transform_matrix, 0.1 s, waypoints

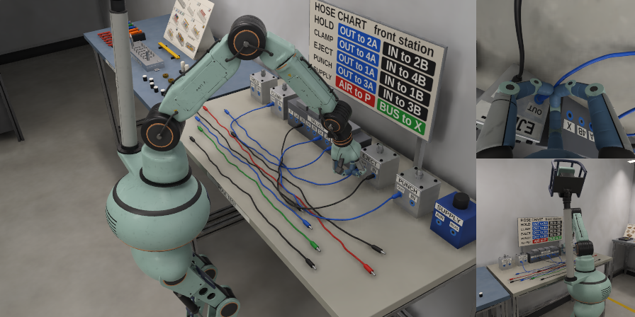R 494 -270 39, 32 2 -95, -15 99 -3, 0, tips 0 -13 133, 5 3 133, -5 2 134. Base. Camera -402 -1275 1004, 36 75 -56, 88 -48 -7
matrix: -0.935 -0.153 0.319 0.494 -0.153 0.988 0.025 -0.270 -0.319 -0.026 -0.947 0.039; gripper: 0.000; thumb: 0.000 -0.013 0.133; index: 0.005 0.003 0.133; middle: -0.005 0.002 0.134
base: 0.000 0.000 0.000

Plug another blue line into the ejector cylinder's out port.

matrix: -0.922 -0.153 0.356 0.514 -0.157 0.987 0.017 -0.271 -0.354 -0.040 -0.934 0.041; gripper: 0.026; thumb: 0.000 0.011 0.113; index: -0.023 -0.013 0.098; middle: 0.024 -0.014 0.097
base: 0.001 0.000 0.001
